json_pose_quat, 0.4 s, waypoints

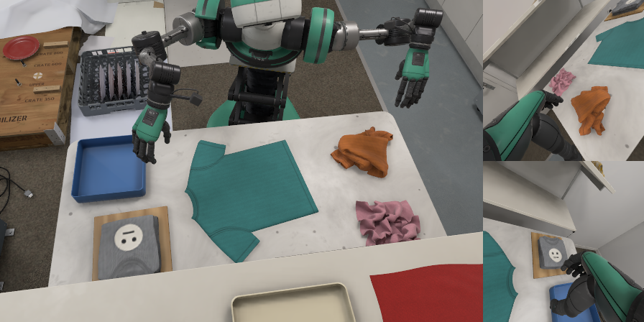R 735 -208 237, 1 0 -100, 95 -30 1, 59, tips 15 10 124, 21 84 126, 4 84 125, -12 85 122, -27 87 110. L 364 473 228, 0 0 -100, -100 0 0, 96, tips 15 12 123, 21 -106 124, 4 -106 125, -13 -107 122, -28 -104 102. Base. Camera 1262 105 1093, -53 -8 -85, -18 98 2
{"right": {"position": [0.735, -0.208, 0.237], "rotation": [0.002, 0.806, 0.592, 0.004], "gripper": 0.059, "thumb": [0.015, 0.010, 0.124], "index": [0.021, 0.084, 0.126], "middle": [0.004, 0.084, 0.125], "ring": [-0.012, 0.085, 0.122], "little": [-0.027, 0.087, 0.110]}, "left": {"position": [0.364, 0.473, 0.228], "rotation": [0.000, 0.707, -0.708, 0.000], "gripper": 0.096, "thumb": [0.015, 0.012, 0.123], "index": [0.021, -0.106, 0.124], "middle": [0.004, -0.106, 0.125], "ring": [-0.013, -0.107, 0.122], "little": [-0.028, -0.104, 0.102]}, "base": [0.000, 0.000, 0.000]}

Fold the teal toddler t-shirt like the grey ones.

{"right": {"gripper": 0.060, "thumb": [0.015, 0.009, 0.124], "middle": [0.004, 0.083, 0.125]}, "base": [0.010, -0.025, 0.069]}
